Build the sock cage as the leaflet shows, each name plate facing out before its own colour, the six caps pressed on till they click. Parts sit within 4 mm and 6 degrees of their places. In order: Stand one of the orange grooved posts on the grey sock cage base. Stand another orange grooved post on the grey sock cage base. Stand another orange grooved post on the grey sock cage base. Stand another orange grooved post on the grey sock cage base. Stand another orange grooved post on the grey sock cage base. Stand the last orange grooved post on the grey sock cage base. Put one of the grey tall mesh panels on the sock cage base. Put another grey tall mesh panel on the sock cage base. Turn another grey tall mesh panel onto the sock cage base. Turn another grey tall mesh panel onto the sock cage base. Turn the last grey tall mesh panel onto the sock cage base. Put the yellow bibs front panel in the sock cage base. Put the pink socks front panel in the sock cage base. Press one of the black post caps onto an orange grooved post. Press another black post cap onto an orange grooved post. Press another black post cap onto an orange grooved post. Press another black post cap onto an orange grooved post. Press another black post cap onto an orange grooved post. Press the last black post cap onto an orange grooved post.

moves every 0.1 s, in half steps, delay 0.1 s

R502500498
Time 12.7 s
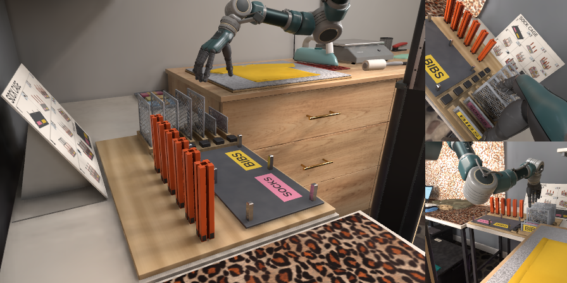C523 R506548496500600500426499432096t515488623i521606624m504606625r487607622l472604602e601512533

B496502495
B485509482
B471517466
B460523454
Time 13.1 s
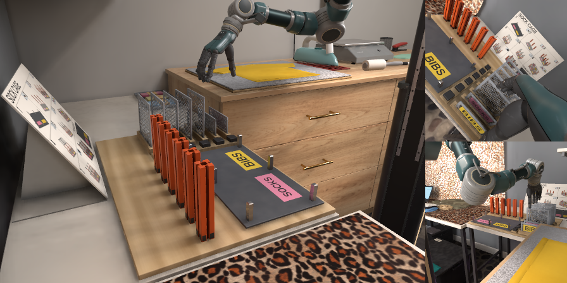C523 R514548503500600500423500436096t515488623i521606624m504606625r487607622l472604602e612512537

B457525450
B461523454
B471518466
R489502495 B485509482
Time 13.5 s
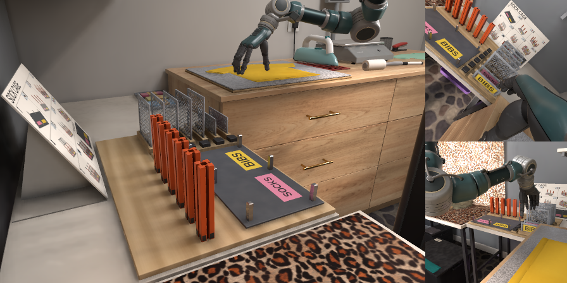C523 R544547524499600499415499447096t515488623i521606624m504606625r487607622l472604602e642512543

hold
hold
hold
hold
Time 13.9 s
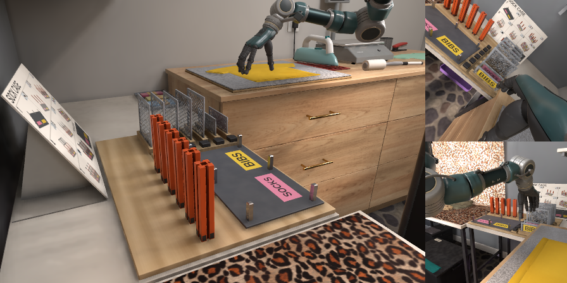C523 R542548525500600500415500448096t515488623i521606624m504606625r487607622l472604602e643512544

hold
hold
hold
hold
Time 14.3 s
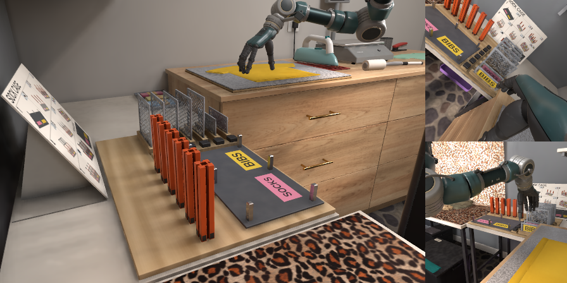C523 R544548525500600500415499448096t515488623i521606624m504606625r487607622l472604602e644512544

hold
hold
hold
Ri501500500r500489501l500498501
Ri502500500m501500500r500458494l502476507
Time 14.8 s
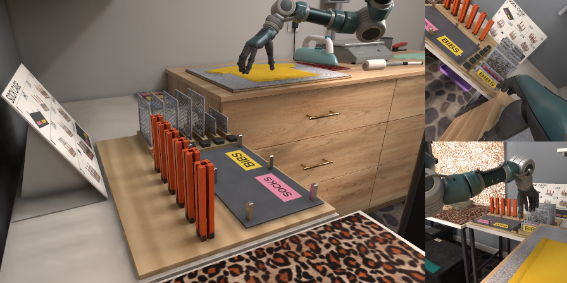C523 R544548525500600500415500448096t515488623i521606624m504606625r487604622l472604603e644512544

Ri502500500m502500500r502437467l506446496
Rm502500500r503450448l507439468
Rl505462455
Rl501489465
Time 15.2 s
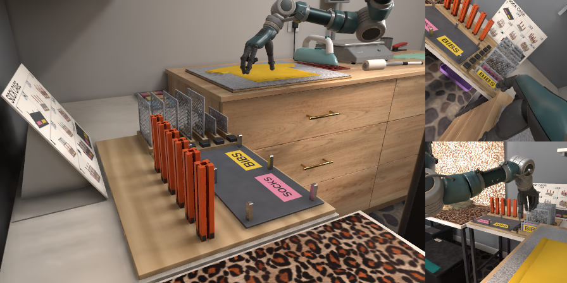C523 R544548525500600500415499448096t515488623i523606624m506606625r490540575l479538577e644512544

Rl500500486
Ri500498501r500500495l500501494
R495496491t500506501i500491501m500494500
R485492478t500511501i500486501m500488500
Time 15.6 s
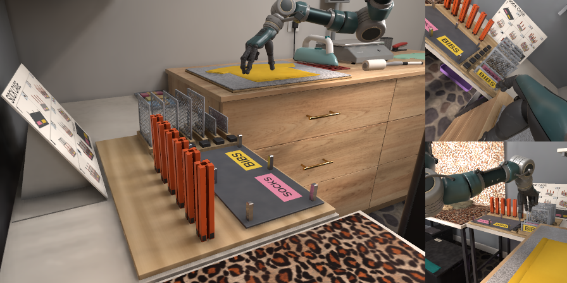C523 R543547525500600500415499448096t515489623i523602625m506605625r490540567l478539561e643512544

R468484456500502500500t500511501i501488500m500488500
R451476436t500512500i501490500m500488500
R439468424500502500500t500513500i500489500m500488500
R434468418500504500500t500512500i500495500m500489500
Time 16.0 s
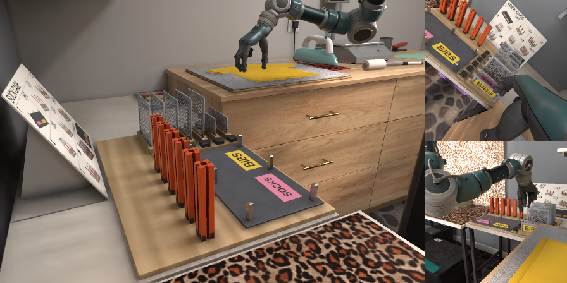C523 R533543512500600500414500449067t515505624i524586626m506589625r490540566l478539560e631514543

R434468418t500506500i500496500m500495500
R436466418500504500500t500501500i500499500m500499500e409504472
R438466418t500508499i500494499m500496499r500501498l500500498e411502466
R438468418500502502500t500501500i500499500m500498500r500501500l501500500e410496462
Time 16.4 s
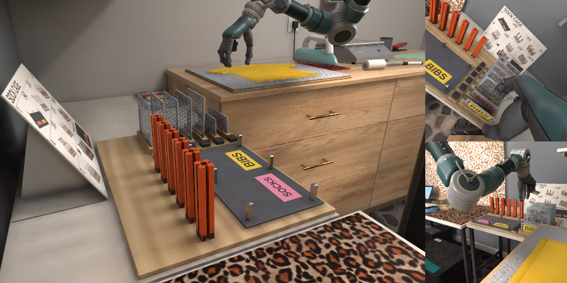C523 R519536494500600500413500451055t515512624i524581625m506583625r490540566l478539560e611514537

R436466420500502502500t500507500i500496500m500495500r500500499l500500499e411492458
R438466420t500497500i500502500m500501500r500500501l500500501e414492449
R438466420498504500500
R438466418
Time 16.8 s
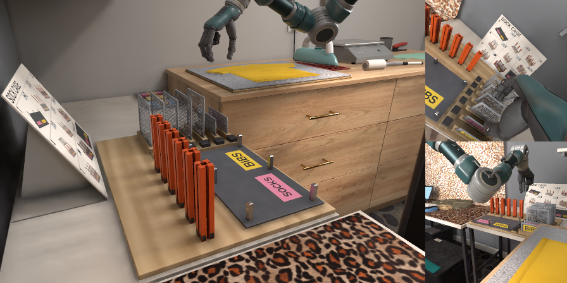C523 R504529477500600500412500453052t515514624i524581625m506581625r490540566l478539560e591512526

R438466418500504502500
R438468420
R438466420500502502500
R438466420
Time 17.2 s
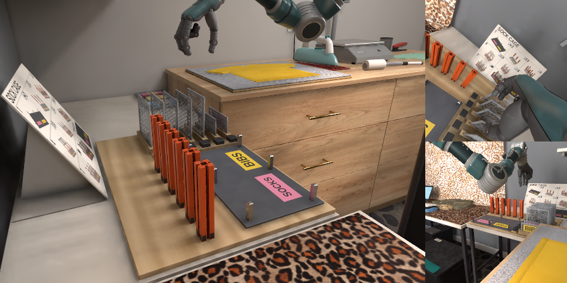C523 R490522459500600500411501455054t515512624i524581625m506582625r490540566l478539560e575507510

R438466420498504502500
R438466420
R440466419500502502500
R441468421500502502500
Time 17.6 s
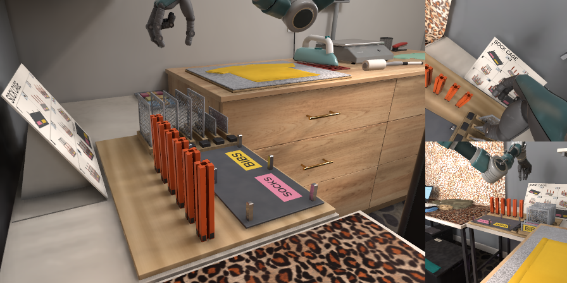C523 R476515442500600500410500457054t515512624i524581625m506582625r490540566l478539560e563497492

R451474434
R467482454498502502500
R485490476
hold
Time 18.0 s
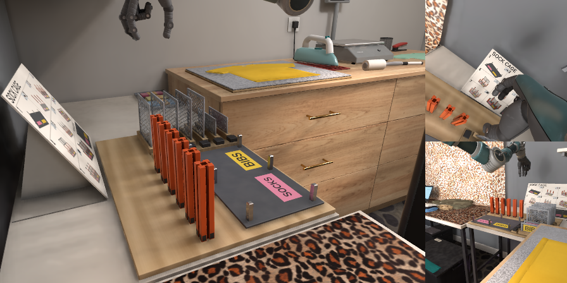C523 R467511431500600500409500458054t515512624i524581625m506582625r490540566l478539560e558488480

hold
R504498499500500500500
hold
hold
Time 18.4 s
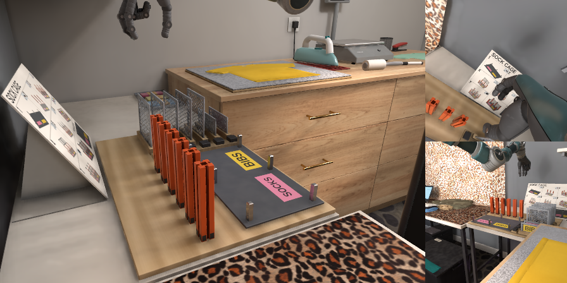C523 R467510431500600500409500458054t515512624i524581625m506582625r490540566l478539560e558488480

R504502499
R504512501e499510496
R504524501e499524496
R504536499e499534496
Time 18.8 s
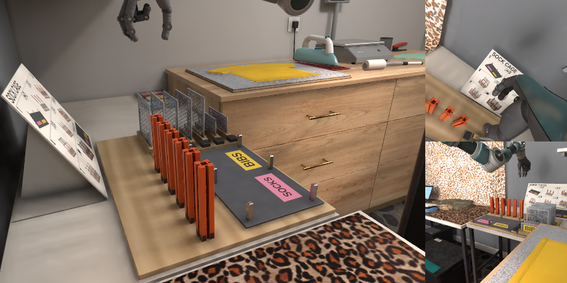C523 R467514431500600500409500458054t515512624i524581625m506582625r490540566l478539560e558491480

R504544497e500538498
R504548497e500540498
R504542499e500540498
R504540499e500540498
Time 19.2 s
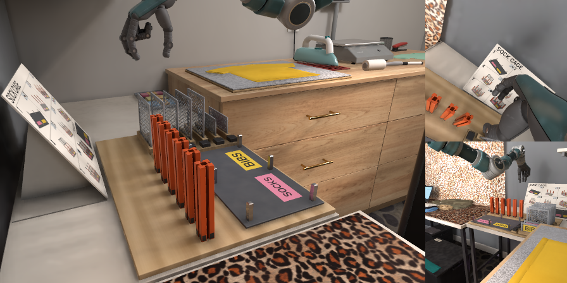C523 R467524431500600500409500458054t515512624i524581625m506582625r490540566l478539560e559500480

R504540499e498538498
R504540499e498538498
R504538499e497538496
R504538499e497538496
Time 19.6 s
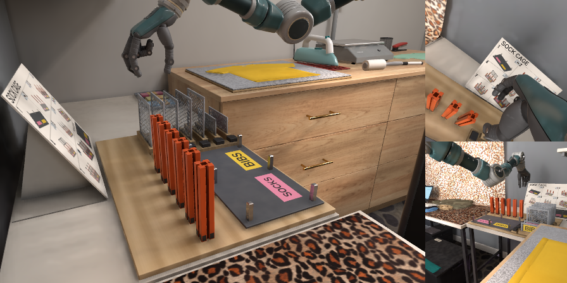C523 R467533431500600500409500458054t515512624i524581625m506582625r490540566l478539560e559510480

R504540499e498538498
R504542499e498538498
R502540500e497538496
R502540500e497538496
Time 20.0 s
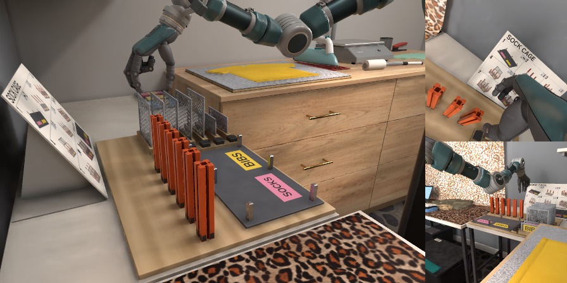C523 R467543431500600500409500458054t515512624i524581625m506582625r490540566l478539560e559519480

R504536499e498538498
R504530499e498536498
R504520499e495526497
hold
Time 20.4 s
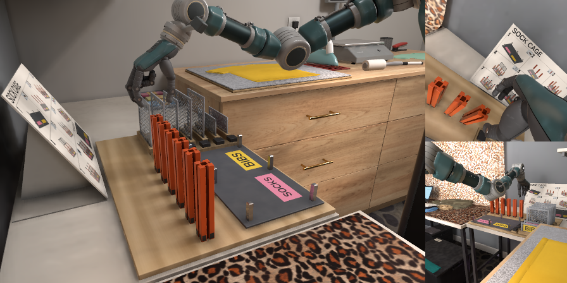C523 R467550431500600500409500458054t515512624i524581625m506582625r490540566l478539560e558527480

hold
hold
hold
hold
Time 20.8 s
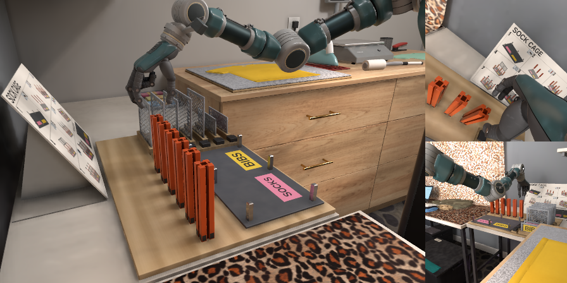C523 R467550431500600500409500458054t515512624i524581625m506582625r490540566l478539560e558527480

hold
Re494490513
Re488480530
Re485472536
Re486470532
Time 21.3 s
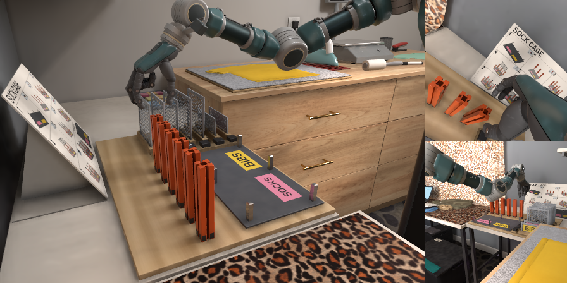C523 R467550431500600500409500458054t515512624i524581625m506582625r490540566l478539560e556524485

Re488470528
Re487468526
Re487466524
Re489466522
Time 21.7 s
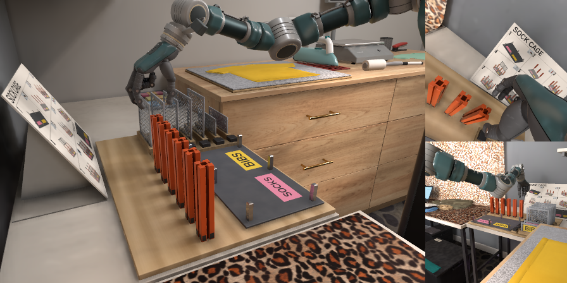C523 R467550431500600500409500458054t515512624i524581625m506582625r490540566l478539560e554517492

Re490468517
Re490464516
Re490462514
Re491462511
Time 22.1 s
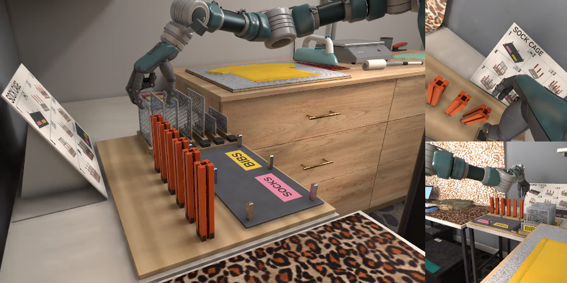C523 R467550431500600500409500458054t515512624i524581625m506582625r490540566l478539560e552509496

Re493466507
hold
hold
hold
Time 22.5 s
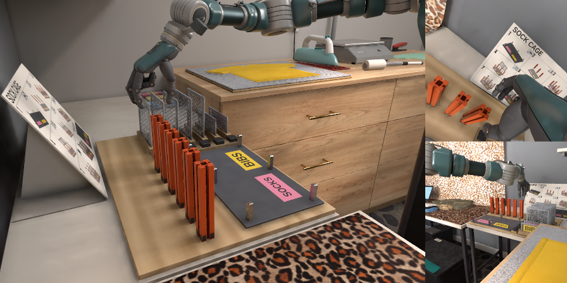C523 R467550431500600500409500458054t515512624i524581625m506582625r490540566l478539560e551505498

Re497494496
hold
Rt500502500i500498500m500499500
R504508499t500508500i500493500m500493500
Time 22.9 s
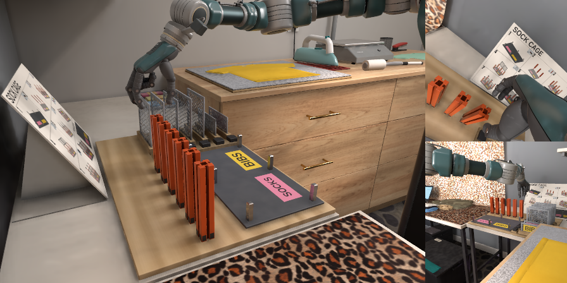C523 R467550431500600500409500458054t515512624i524581625m506582625r490540566l478539560e551504498

R506520499t500513500i500488500m500489500
R506540499i500488500m500489500
R506554497t500510500i500488500m500489500
R506552497t500509500i500490500m500489500
